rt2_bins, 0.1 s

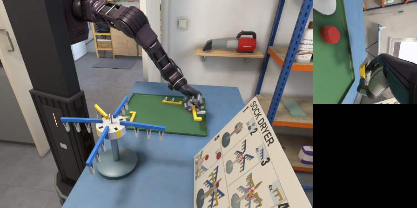R -20 -689 72, -61 -32 -73, 42 -91 4, 4, tips 15 26 90, 16 46 92, 6 38 53, -8 35 48, -18 34 43. Base. Camera -759 -845 556, 78 35 -52, 40 -91 -1

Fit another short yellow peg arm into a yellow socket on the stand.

0 128 128 136 128 128 128 254 128 128 128 128 128 128 128 128 128 128 128 128 128 128 128 128 128 128
